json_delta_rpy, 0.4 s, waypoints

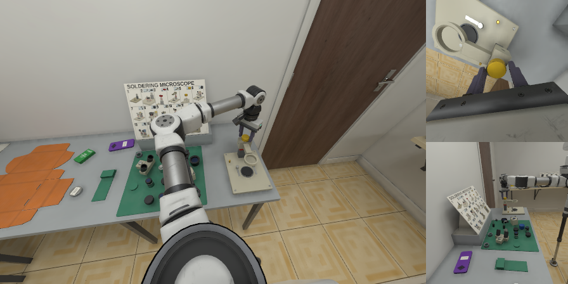R 748 -244 172, 0 0 -100, 77 64 0, 49. Base. Camera 250 -10 670, 69 -9 -72, -13 -99 0

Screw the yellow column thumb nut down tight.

{"arm": {"position": {"x": -0.7, "y": 0.4, "z": 0.0}, "rotation": {"roll": 0.2, "pitch": -0.2, "yaw": 41.3}}, "base": {"forward": 0.0, "left": 0.2, "turn_left": 0.0}}
